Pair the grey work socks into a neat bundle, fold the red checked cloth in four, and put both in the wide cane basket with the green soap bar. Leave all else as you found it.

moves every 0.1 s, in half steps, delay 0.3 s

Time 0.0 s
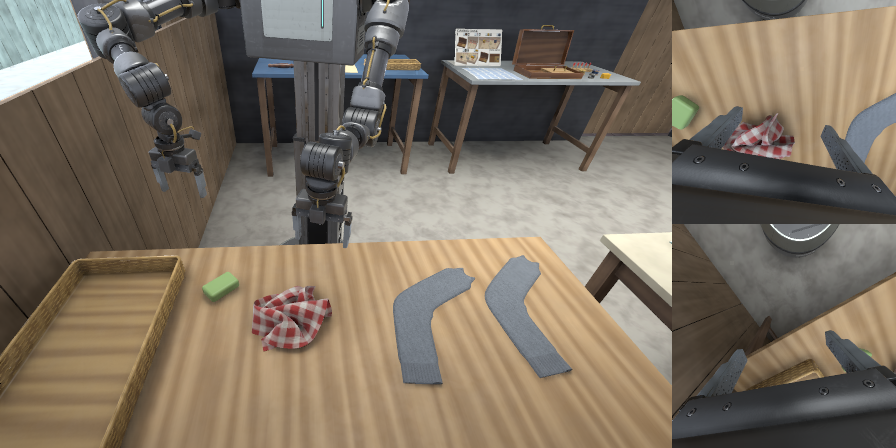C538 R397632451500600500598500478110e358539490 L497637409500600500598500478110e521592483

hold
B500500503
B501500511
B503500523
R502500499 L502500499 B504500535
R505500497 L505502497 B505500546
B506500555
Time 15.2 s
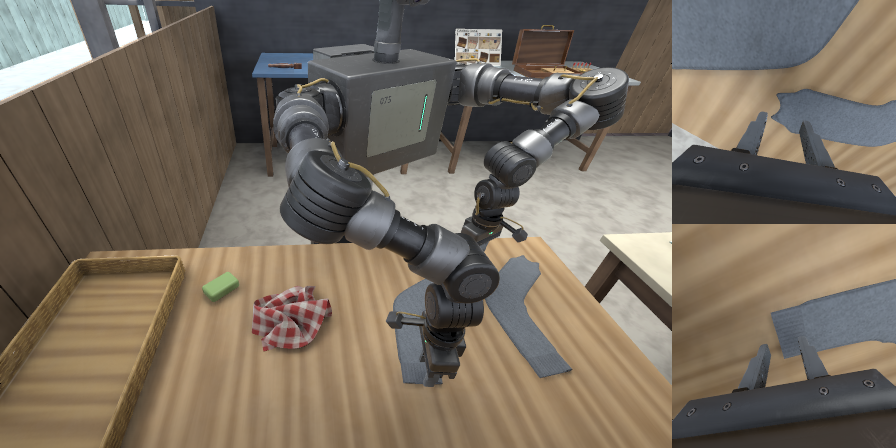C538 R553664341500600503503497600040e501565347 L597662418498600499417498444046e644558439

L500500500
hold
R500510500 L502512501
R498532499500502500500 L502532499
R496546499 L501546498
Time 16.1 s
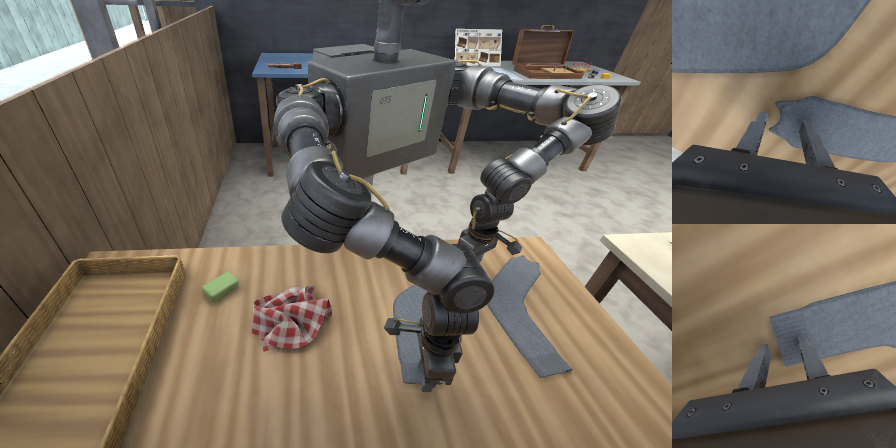C538 R553672341500600503504497600040e501570347 L597672418498600499417498444046e644566438

R500514508 L491512494502500499500
R500514516500500500474 L486512490502500499469
R500514516 L486512490
R499514512499500502491 L489512493502500499491
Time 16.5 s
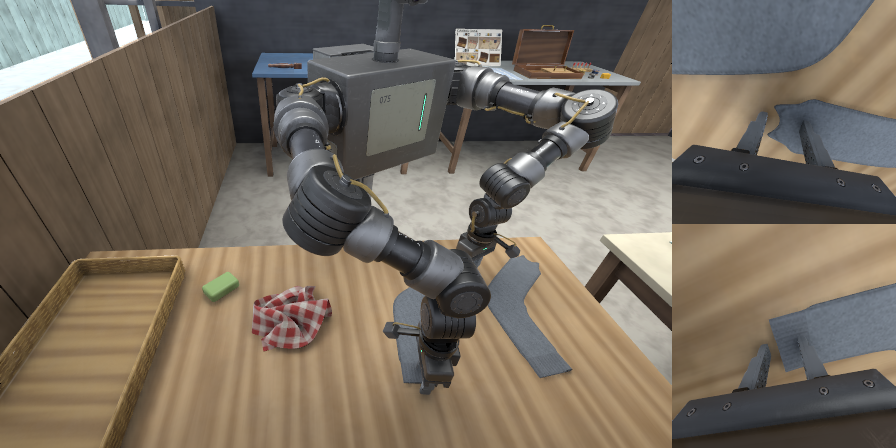C538 R553672342501600503503497600033e501571347 L596672417497600497417496444033e644567437

R498514514499500502494 L486512490502500499493
R499514512499500502495 L487514493502500499495
R498516508
hold
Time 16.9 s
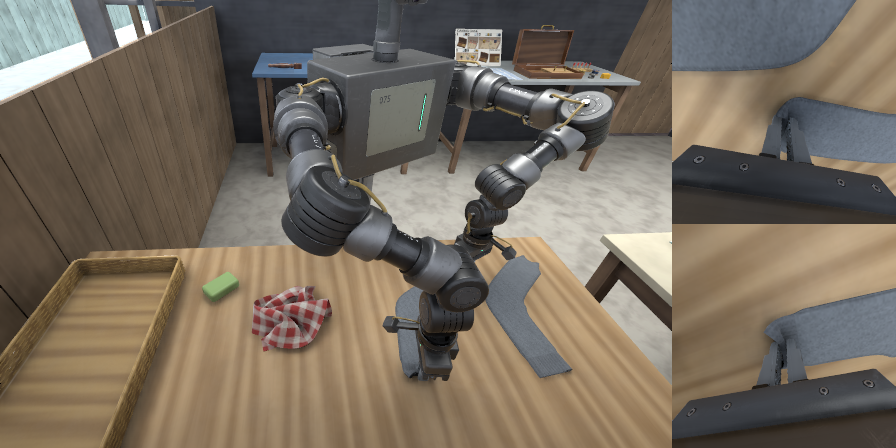C538 R553672345500600503504497600006e501571347 L594672415498600498417497444006e641567436

R499516502502500501500
hold
R498516501502500501490
hold
hold
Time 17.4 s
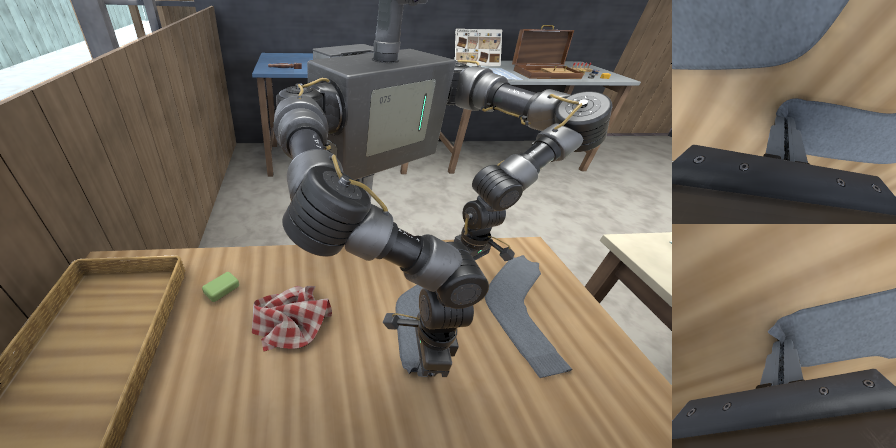C538 R553672346500600502504498600004e501571347 L593672415499600498417498444003e640567435

R516494502502498501500 L510492501
R534472503502496501500 L525472507501498502500
R553450503500496500500e545462512 L539450510499494502500e534450528
R560438507498494499500 L545438516500492500500
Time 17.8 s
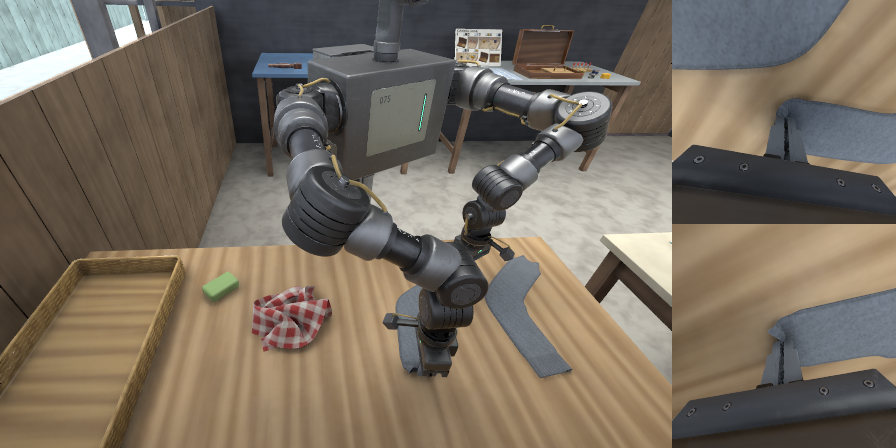C538 R555671346501600503503497600003e502571348 L594671415499600499417498444003e640567435

R570440510499492498500 L552440522500492500500
R579452508497490495500 L558452523499492502500
R589472509496490493500 L565472527497490503500
R599484509494488490500 L571486531497488505500
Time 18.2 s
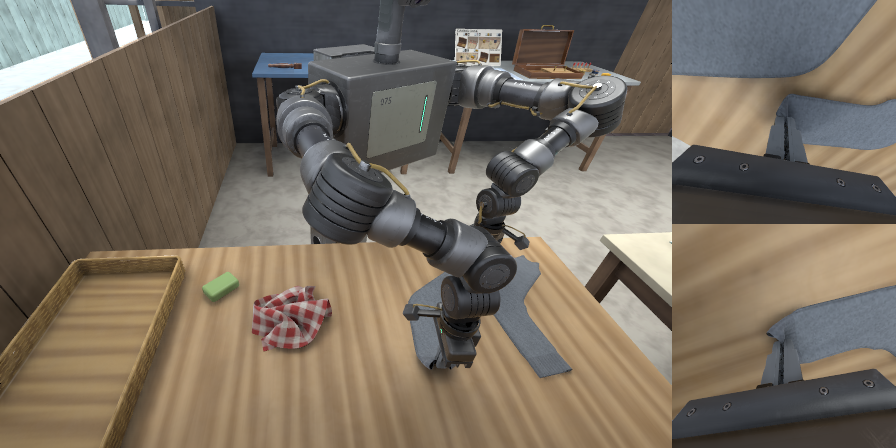C538 R567660348501600502498498600003e510564350 L603660418498600498420497440003e648557441

R604494513493488488500 L573494536495488505500
R606498515491486487500e573504536 L575498536495488505500
R603502517491486487500e571508537 L575502538495488505500
R604504515491486487500e570508541 L575506536497488505500
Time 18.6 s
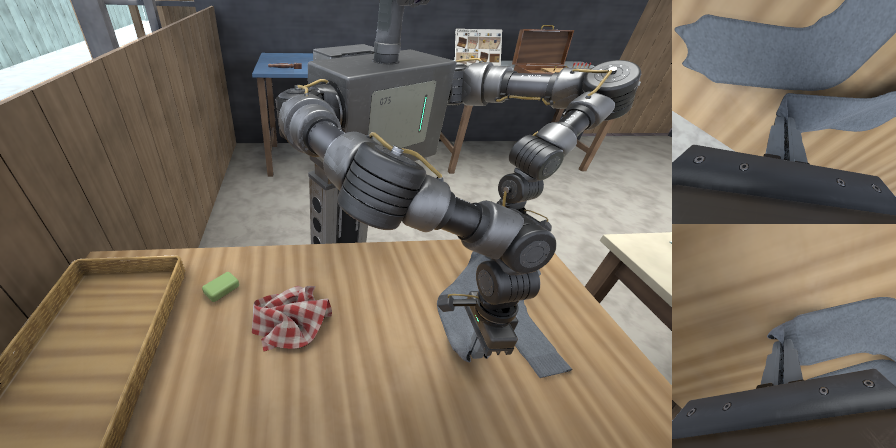C538 R587657350508600499490502600003e523563355 L617657424495600495425493434003e661554455

R602508512491488487500 L574510534497488505500e547506581
R597514509492490490500 L570514526497488503500e542512575
R582520503494492490500 L564520517497492503500e533532562
R566532499 L554532508498494501500e528546551
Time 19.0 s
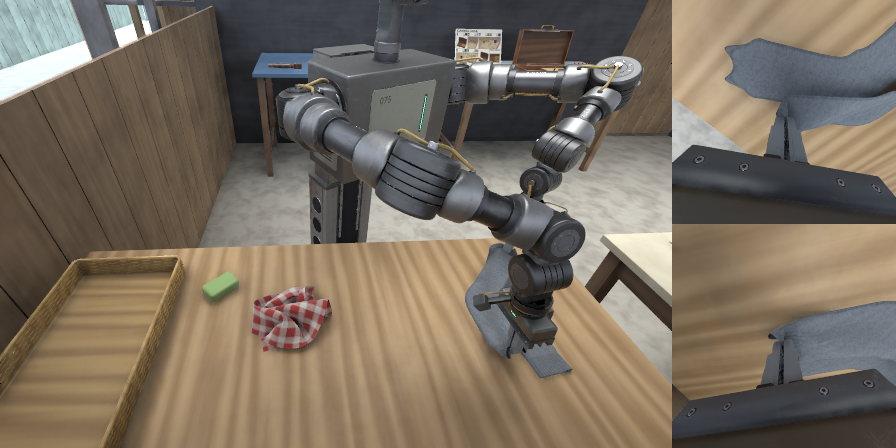C538 R605658352515599495483508598003e538565363 L630658431492599492430489429003e672555472

R551540493497498497500 L548540500
R544542491 L541542492
R536542489 L536540491
R529538491500500500523 L529536491500500500523
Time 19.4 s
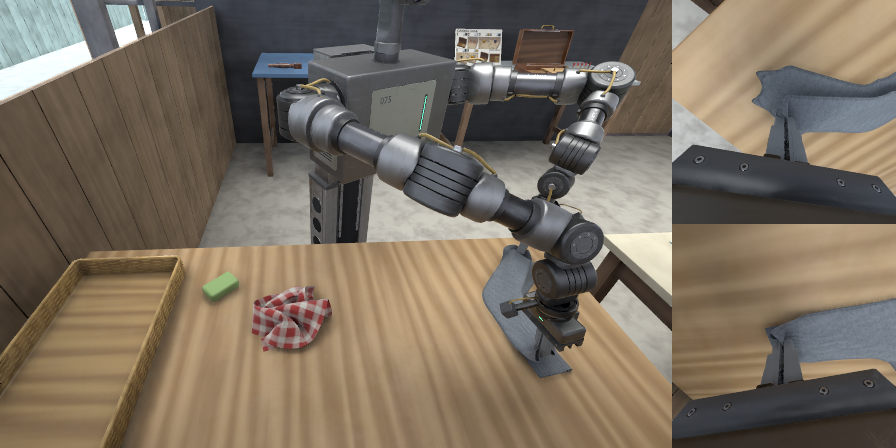C538 R620665352519598493479511597003e550572374 L643665433491599490434487426003e678562482

R518522494 L520522495
R509504498 L509504498
R498478499 L501478502
R491460502 L501458504
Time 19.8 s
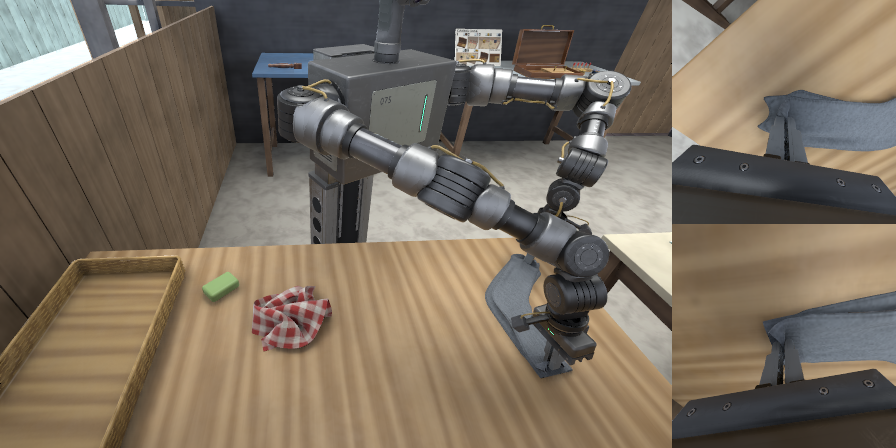C538 R625671351519598493479511597019e559583386 L648670431491599490434487426014e678567482

R487446501499500498500 L503446505
R484448506498496499504 L503450505500500500513
R458452512497476503500 L503470505505500497500
R431458519494454509505 L500490506508500494514
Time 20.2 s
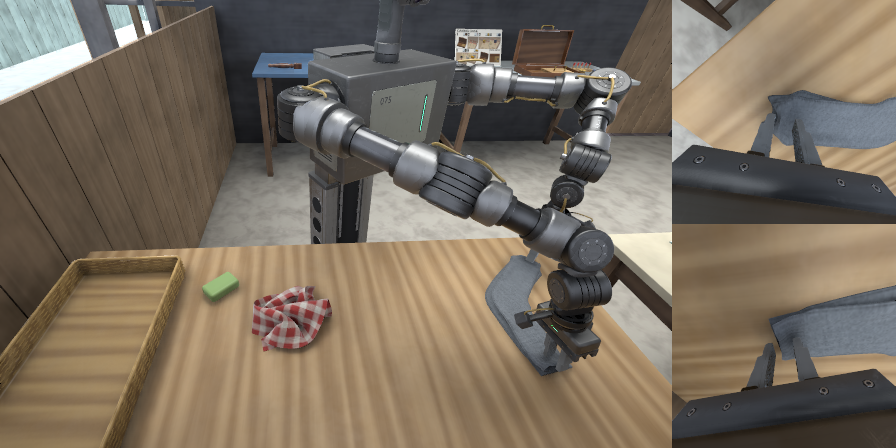C538 R624664351520598493479511597026e556576381 L648664432491599490434487426026e679562485

R406458521491436512500 L499502504510500492500
R396458525493430513505e421418444 L497502503508500492500
R392454528493426513500 L499502504506500493500
R391454529495424513504 L501500504
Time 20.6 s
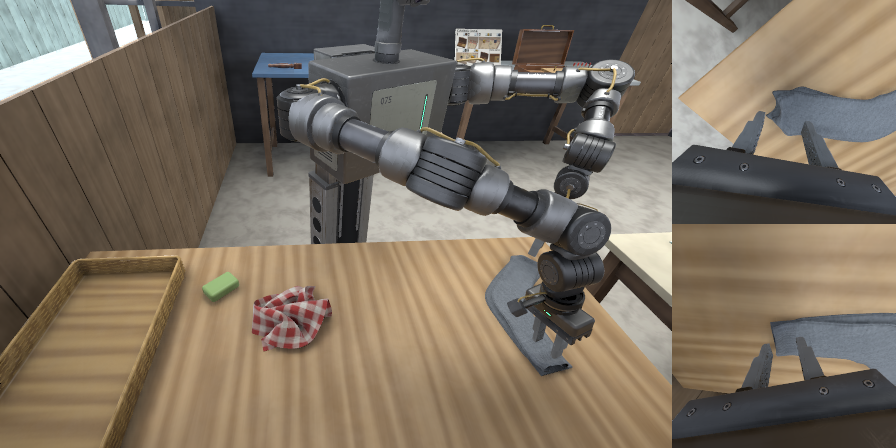C538 R613655354517598493454514588034e544563368 L649660433494600494433492426052e678559483

R393454528495424513500
R394456526495426513504
R392456526495426513500
R392456526497426512505e430432492
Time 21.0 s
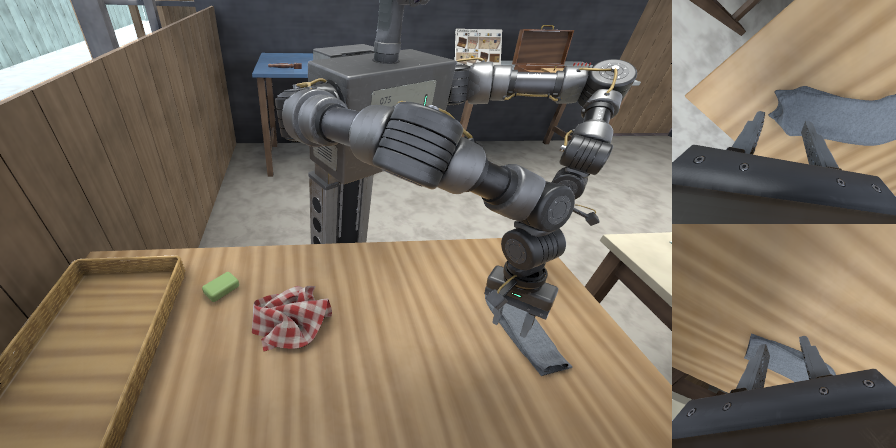C538 R592646359513599495417513554043e528548360 L649660434497600496433496426052e677559481

R394454526499426512500
R392454528499424512504
R393456528499424512500e418462491
R394456526501426511504e415470492
